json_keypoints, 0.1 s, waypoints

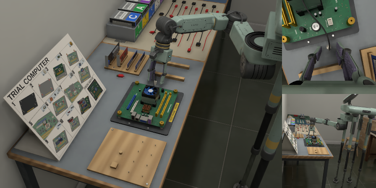R 630 -29 20, 6 30 -95, 97 -26 -2, 44. Base. Camera 302 1089 936, 26 -71 -65, -94 -33 -1
{"arm": {"points": [623.1, -64.7, 134.0, 599.0, -20.5, 20.5, 660.8, -36.8, 19.0]}, "base": [0.0, 0.0, 0.000]}

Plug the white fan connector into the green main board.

{"arm": {"points": [623.7, -65.4, 134.3, 618.3, -26.1, 20.4, 641.4, -32.1, 19.7]}, "base": [0.0, 0.5, -0.001]}
